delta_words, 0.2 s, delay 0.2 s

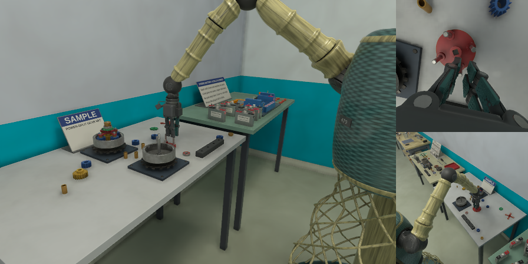R -113 409 1162, -1 100 0, 50 0 86, 16. Base. Camera 483, 1 33 94, 100 -3 0

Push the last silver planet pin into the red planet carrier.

R left 1 up 4 near 1 tipaway 0 close 14 B500500500
